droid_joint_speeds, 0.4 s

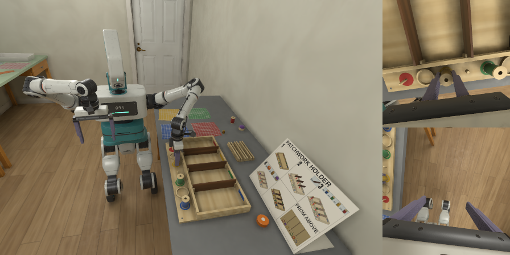R joints 135 22 -105 84 -50 98 -121, 430 -95 225, 0 0 -100, 0 -100 0, 128. L joints -42 135 35 105 119 -68 124, 448 291 24, 0 0 -100, 100 -7 0, 35. Torso joints 215. Base. Camera 1276 83 803, -80 27 -53, 28 96 7

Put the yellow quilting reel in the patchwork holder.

[0.00, 0.00, 0.00, 0.00, 0.00, 0.00, 0.00, 0.00, 0.01, 0.00, 0.00, 0.00, 0.00, 0.00, 0.00, 0.58, 0.000, 0.000, 0.000, 0.000]
